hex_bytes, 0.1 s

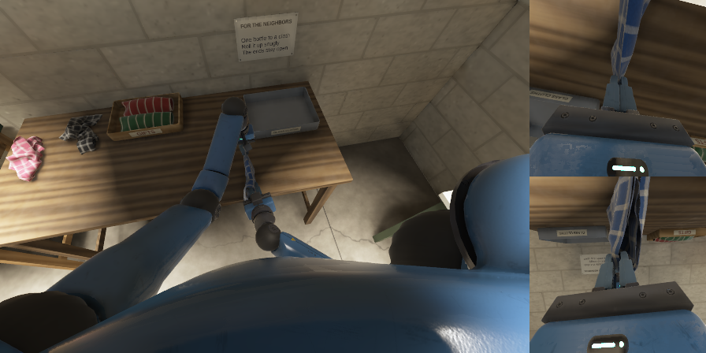R -40 687 329, -23 41 88, -94 13 -30, 13. L -82 692 499, 6 100 1, -98 6 -19, 5. Base. Camera 836, 0 88 48, 100 0 0

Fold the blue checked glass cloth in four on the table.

8108708107F17FB7CBE9B7FB87681E876804805F3F800800800
